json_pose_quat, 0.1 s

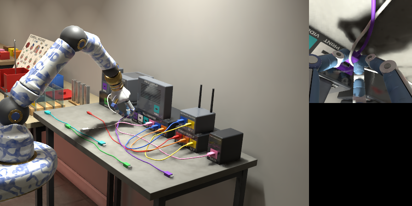R 637 128 42, 41 3 -91, -13 99 -3, 8, tips 0 -27 145, 2 1 145, -7 1 147. Base. Camera -424 -1419 653, 59 75 -28, 80 -60 6
{"arm": {"position": [0.637, 0.128, 0.042], "rotation": [0.211, -0.065, 0.975, -0.001], "gripper": 0.008, "thumb": [0.000, -0.027, 0.145], "index": [0.002, 0.001, 0.145], "middle": [-0.007, 0.001, 0.147]}, "base": [0.000, 0.000, 0.000]}

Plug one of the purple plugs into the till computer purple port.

{"arm": {"position": [0.642, 0.129, 0.042], "rotation": [0.209, -0.069, 0.976, -0.002], "gripper": 0.025, "thumb": [0.000, -0.004, 0.135], "index": [-0.024, -0.014, 0.121], "middle": [0.026, -0.015, 0.119]}}
